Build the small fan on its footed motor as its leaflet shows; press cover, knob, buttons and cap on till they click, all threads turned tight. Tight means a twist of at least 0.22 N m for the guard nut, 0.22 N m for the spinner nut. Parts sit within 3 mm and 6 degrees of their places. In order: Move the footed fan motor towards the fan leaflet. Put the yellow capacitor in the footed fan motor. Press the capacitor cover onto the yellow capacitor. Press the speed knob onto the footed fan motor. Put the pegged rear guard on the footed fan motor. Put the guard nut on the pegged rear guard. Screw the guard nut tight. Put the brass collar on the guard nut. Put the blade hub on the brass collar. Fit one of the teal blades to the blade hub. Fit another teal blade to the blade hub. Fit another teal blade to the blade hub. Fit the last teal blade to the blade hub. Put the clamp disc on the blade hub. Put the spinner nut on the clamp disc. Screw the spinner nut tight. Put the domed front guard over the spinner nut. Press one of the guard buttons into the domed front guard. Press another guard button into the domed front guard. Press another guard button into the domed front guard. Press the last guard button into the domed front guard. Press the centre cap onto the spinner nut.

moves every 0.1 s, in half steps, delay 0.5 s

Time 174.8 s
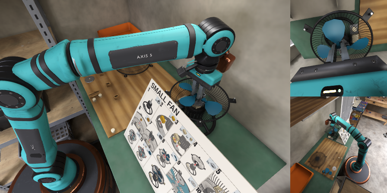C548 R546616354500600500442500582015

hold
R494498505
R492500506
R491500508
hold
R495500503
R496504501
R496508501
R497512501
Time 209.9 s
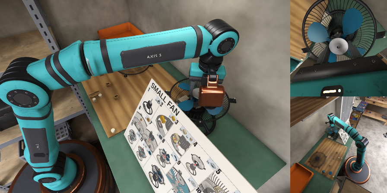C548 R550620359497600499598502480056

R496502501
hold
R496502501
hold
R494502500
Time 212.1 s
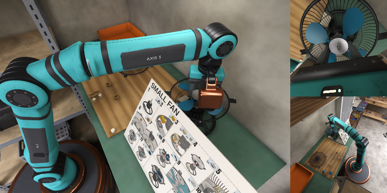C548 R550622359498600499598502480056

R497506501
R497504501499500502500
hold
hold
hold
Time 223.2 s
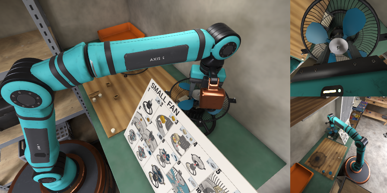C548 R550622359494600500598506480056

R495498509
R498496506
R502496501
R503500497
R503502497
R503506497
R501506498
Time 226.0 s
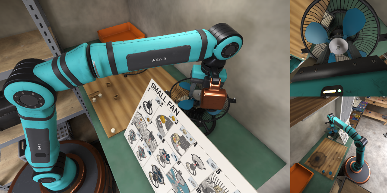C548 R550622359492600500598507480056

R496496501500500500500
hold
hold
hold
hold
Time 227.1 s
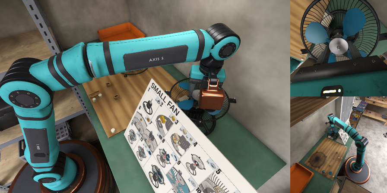C548 R550622359495600500598505480056

hold
hold
hold
hold
R496478499
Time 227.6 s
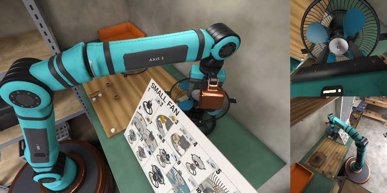C548 R550622359495600500598505480068

R494458500
R487438507500496500500
R476434517500492500480
R452454539500480500500
R427480559501468498500
R401504580501454498500
R384518593503446499500
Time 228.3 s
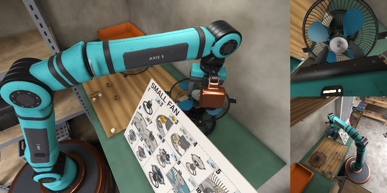C548 R550619359495600500598505480068

R375524603503442499500
R369526607502442501500
R369528607503442499500
R367528607502442501500
R370528606503442499500
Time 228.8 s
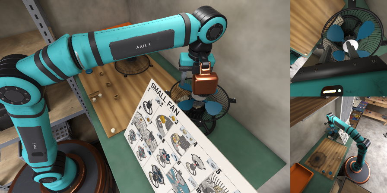C548 R539613368495600500600505498048

R370526606503442499500
R369528607503442499500
R369528607502440501500
R369528607502440501500
R372528606504440501500
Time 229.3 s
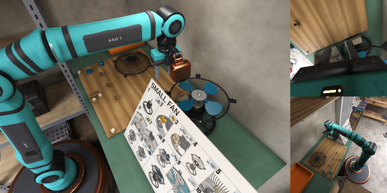C548 R514619389496600499593504537048

R370528606504442499500
R370526606504442499500
R369528607503442499500
R371528608502442501500
R371528608502442501500
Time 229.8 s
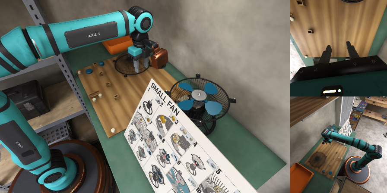C548 R489625410497600498571504570048

R372528606504442501500
R372528606504442501500
R370528606504440501500
R369528607504440501500
R372528606504440499500
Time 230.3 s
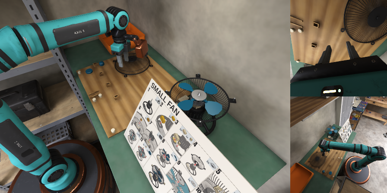C548 R464631431499600498538502592048

R380532600504442499500
R392538589502446501500
R417542568502462501500
R446542544
R472528523
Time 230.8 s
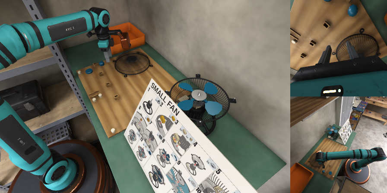C548 R440637452500600499499501600048

hold
hold
R498500499
hold
hold
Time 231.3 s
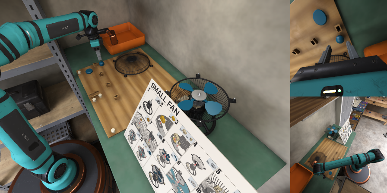C548 R422645467501600499471501596048

hold
hold
R502498494
hold
hold
R501496496
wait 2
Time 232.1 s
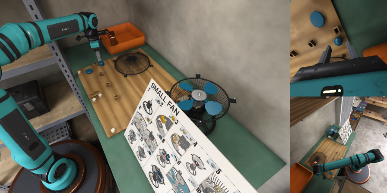C548 R421646468500600500471500596048

R501510498
R501524498
R501542498
R501554498
R501552498
R501544498
R501528498
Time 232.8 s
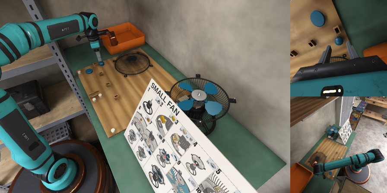C548 R422647467500600500471500596048

hold
R499502497
hold
R499496497500500500460
R499498497500500500460
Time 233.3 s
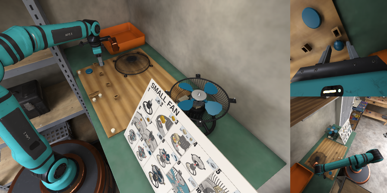C548 R422657467500600500471500596048

R499498497500500500460
R499498497500500500490
R499498497500500500490
R501498498500500500490
hold
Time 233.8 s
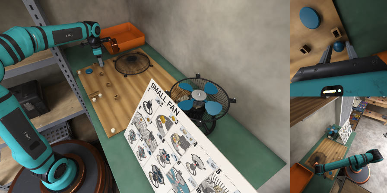C548 R422658468500600500471500596034

hold
hold
R499498497
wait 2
R501478496
R504460493500498500500
R522442478502486501500
R544436460502472501500
R576440434500452500500
R601446414500438500500
R616452400498428499500
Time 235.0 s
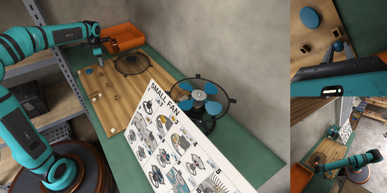C548 R422657468500600500471500596032

R624454395500424500500
R627456391501424498500
R627456391501424498500
R627456391499422497500
R627454391499422497500
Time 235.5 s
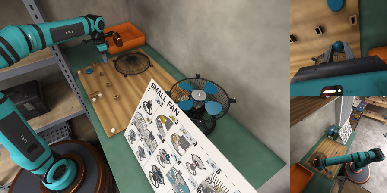C548 R434646458499600500447500585032

R627456391499422497500
R627456389498422499500
R627456389498422499500
R627456391498422499500
R627456391499422497500
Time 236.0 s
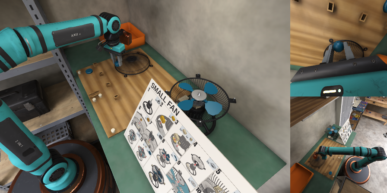C548 R458638437499600501412499548032

R627456391499422497500
R627456391499422497500
R629458392498422499500
R627458391498422499500
R627456391498422499500
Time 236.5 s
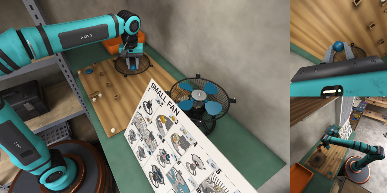C548 R483630416499600500400499496032

R627456391498422499500
R629456392498424499500
R628458394498424499500
R628458394498422499500
R623458396499422497500
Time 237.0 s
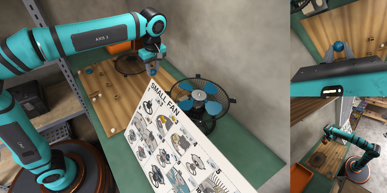C548 R508621395500600501416500446032

R618462401499424497500
R601472414499434497500
R581484431498450499500
R554504454498468499500
R529518474
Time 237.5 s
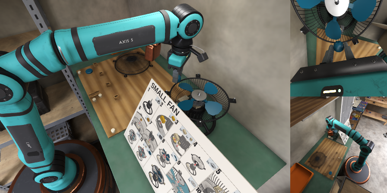C548 R532613375499600501454500411032

R512526489
R503522499
R499514502
hold
hold
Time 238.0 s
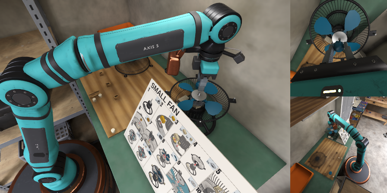C548 R550610360499600501490501400032

hold
hold
hold
hold
R495496503
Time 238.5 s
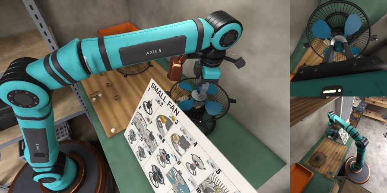C548 R551614359500600500492500400032

hold
R493496502
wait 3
R497498501
hold
R497500501
R496502501
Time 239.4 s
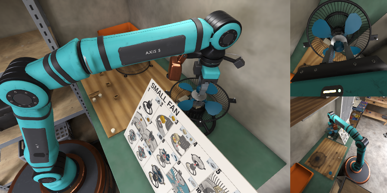C548 R550614359500600500492500400032

R496506499
R496510499
R498512499
R497514501
R497512501
R497512501
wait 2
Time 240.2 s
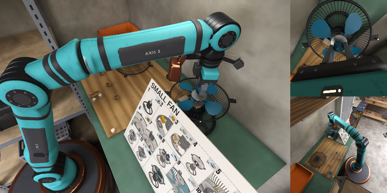C548 R550615359500600500492500400032

hold
R497500501500544500500
R497498501500588500500
R497498501500628500500
R497498501500642500500
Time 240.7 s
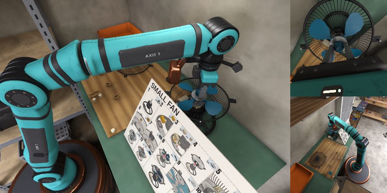C548 R550618359500600500492500400032

R499498504500648500500
R499498504500648500500
R499498504500650500500
R499498504500648500500
R499498502500648500500
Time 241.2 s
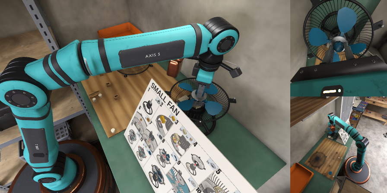C548 R550618359500600500450500413032

R499498502500648500500
R499498502500650500500
R499498502500650500500
R499498502500650500500
R499498502500648500500
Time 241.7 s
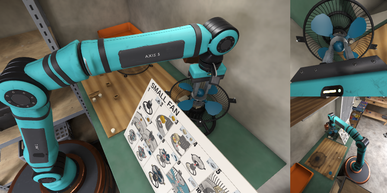C548 R550618359500600500400500495032

R499498502500648500500
R499498502500648500500
R499498502500650500500
R499498502500650500500
R499498502500650500500
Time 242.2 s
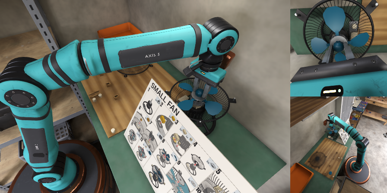C548 R550618359500600500442500582032

R499498502500648500500
R499498502500648500500
R499498502500648500500
R499498502500648500500
R499498502500648500500
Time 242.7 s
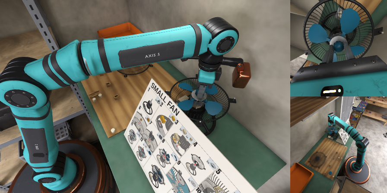C548 R550618359500600500538500593032

R499498502500650500500
R497498501500650500500
R497498501500650500500
R497498501500648500500
R497498501500628500500
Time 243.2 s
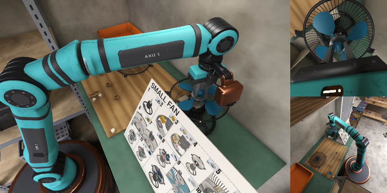C548 R550618359500600500598500519032

R497498501500586500500
hold
hold
hold
hold
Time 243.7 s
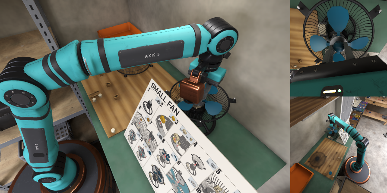C548 R550618359500600500568500427032

R497498501500500500511
hold
hold
hold
R497496501500494500500
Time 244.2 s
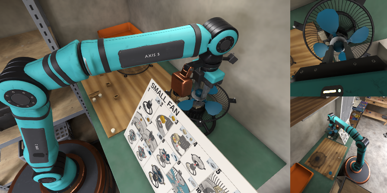C548 R550618359500600500546500411032

R497496501500458500500
R497496501500414500500
R498498499500376500500
R496498499500356500500
R497498501500350500500
R496496501500348500500
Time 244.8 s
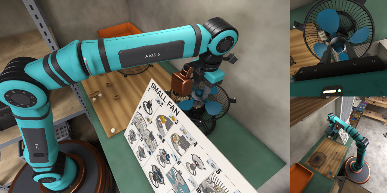C548 R550618359500600500546500411043

R497496501501346498500
R497496501501346498500
R497496501501346498500
R496498501501348498500
R496498501500348500500
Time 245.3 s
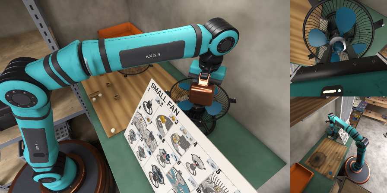C548 R551618359499600500594501466043

R496498499500348500500
R498496499500348500500
R498496499501348498500
R497496501501348498500
R496496501501348498500
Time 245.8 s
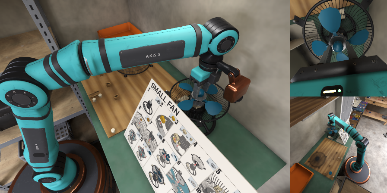C548 R551618359500600500577500564043

R497498501500346500500
R497498501500346500500
R497498501500346500500
R497496501500348500500
R496496499500348500500
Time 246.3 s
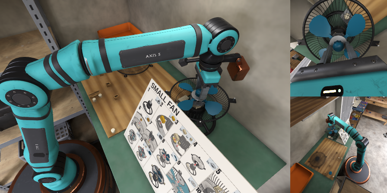C548 R551618359500600500485500599043

R498496499500348500500
R498498499500348500500
R497498501499348502500
R497498501499348502500
R497498501499348502500
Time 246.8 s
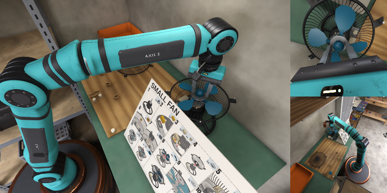C548 R550618359500600500407500537043

R497496501500348500500
R497496501500376500500
R496496501500420500500
hold
hold
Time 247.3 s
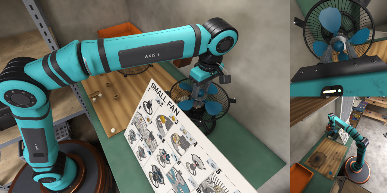C548 R550618359500600500420500439043

hold
hold
R497498501498500499460
R497498501498500499460
R499498502500500500467
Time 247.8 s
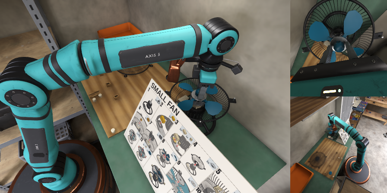C548 R550618359500600501484500401043

hold
R499498502500510500500
R497498501501550498500
R497498501501596498500
R497498501500632500500
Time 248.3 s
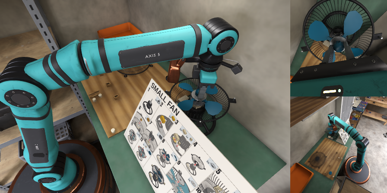C548 R550618359500600500485500401033

R497498501500646500500
R499498502500650500500
R499498502500652500500
R499498502500654500500
R499498502500654500500
R499498502500652500500
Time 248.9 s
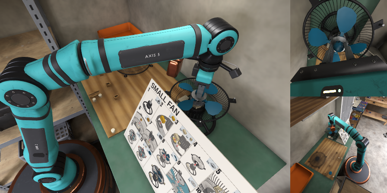C548 R550618359500600500449500414032

R499498502501652498500
R499498502501652498500
R499498502501654498500
R499498502501654498500
R500498500501652498500
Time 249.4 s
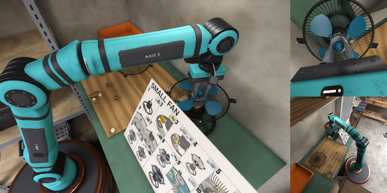C548 R550618359500600500400500500032

R500498500501652498500
R500498500500652500500
R500498500498654499500
R500498500498654499500
R500498500498654499500
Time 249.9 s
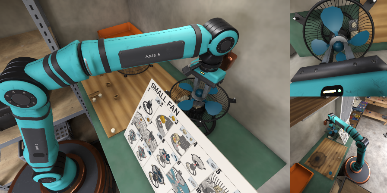C548 R550618359499600500449500586032

R500498500498652499500
R498498499498652499500
R498498499498652499500
R498498499500652500500
R498498499500652500500
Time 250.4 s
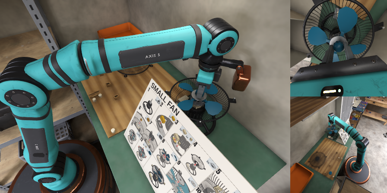C548 R550618359499600500548500588032

R498498499500654500500
R497498501500654500500
R497498501500650500500
R497498501500616500500
R497498501500570500500
